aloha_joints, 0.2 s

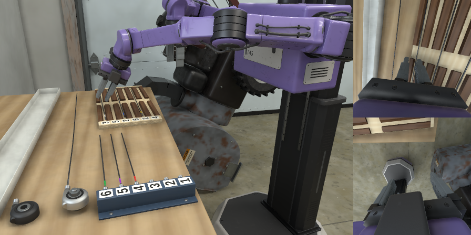R joints 164 83 31 141 67 115 -164, 326 -279 125, 0 0 -100, 0 -100 0, 94. L joints 97 -16 68 45 -68 -62 163, 626 -180 49, 42 -25 -87, -89 9 -46, 20. Torso joints 647. Camera 751 815 367, -34 -86 -38, -93 37 0
[1.699, -0.286, 1.193, 0.788, -1.181, -1.087, 2.851, 0.21, 2.858, 1.452, 0.542, 2.462, 1.175, 2.012, -2.861, 1.00, 0.647]

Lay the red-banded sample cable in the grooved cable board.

[1.763, -0.062, 1.210, 1.021, -1.110, -1.141, 2.836, 0.21, 2.861, 1.449, 0.545, 2.460, 1.179, 2.015, -2.863, 1.00, 0.645]
